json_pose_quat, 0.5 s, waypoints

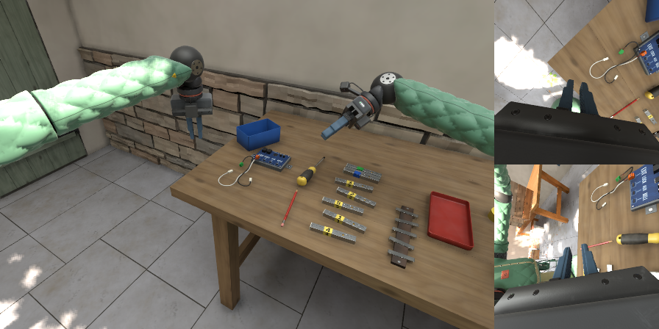R 710 -486 208, 1 84 -54, 63 -43 -65, 20. L 885 -144 184, 4 -1 -100, -25 -97 0, 13. Camera 146 -37 576, 77 -28 -57, -35 -94 0
{"right": {"position": [0.710, -0.486, 0.208], "rotation": [0.450, -0.829, -0.288, -0.165], "gripper": 0.020}, "left": {"position": [0.885, -0.144, 0.184], "rotation": [0.005, 0.992, -0.124, 0.019], "gripper": 0.013}}

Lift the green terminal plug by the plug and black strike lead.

{"right": {"position": [0.756, -0.460, 0.189], "rotation": [0.449, -0.830, -0.287, -0.166]}, "left": {"position": [0.937, -0.305, 0.076], "rotation": [0.012, 0.964, -0.263, 0.044]}}
